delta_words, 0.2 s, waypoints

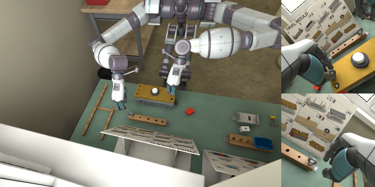R -191 801 490, 0 100 -1, -26 -1 -97, 20, tips 21 38 153, 34 78 154, 9 78 154. L 98 785 556, 1 100 -3, 30 3 95, 3, tips 21 -46 152, 34 -71 154, 9 -70 155. Base. Camera 925, -9 82 57, 99 11 0

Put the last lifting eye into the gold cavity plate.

R right 30 down 9 near 25 tipnear 1 close 1t500500500i500500500m500499500 L down 1 away 2 tipaway 0 close 3t501491498i499506498m500505498 B500500500
